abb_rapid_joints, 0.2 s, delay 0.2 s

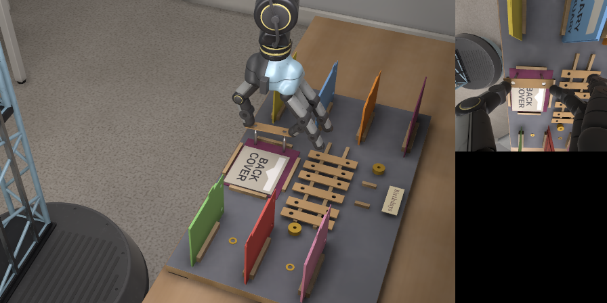R joints -9 67 -1 104 0 9 16, 645 86 99, 0 -1 -100, 99 -11 1, 76, tips 0 -52 176, 30 111 167, 0 47 175, -30 111 167. Torso joints 852. Camera 867 -978 1002, -21 71 -67, 96 28 -1
MoveAbsJ [-9.5,67.2,-0.9,104.0,-0.2,8.7,15.7], vmax, fine, tool0;
g_MoveTo 75.9;
Set_thumb [0.0,-52.1,176.1];
Set_index [30.3,111.4,167.2];
Set_middle [0.0,47.1,175.2];
Set_ring [-30.3,111.4,167.2];
Set_torso [851.8];

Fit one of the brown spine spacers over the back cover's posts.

MoveAbsJ [-11.6,68.1,-2.4,102.8,0.9,9.7,17.4], vmax, fine, tool0;
g_MoveTo 60.9;
Set_thumb [0.0,-46.3,176.1];
Set_index [30.3,111.1,167.4];
Set_middle [0.0,38.8,173.9];
Set_ring [-30.3,111.1,167.4];
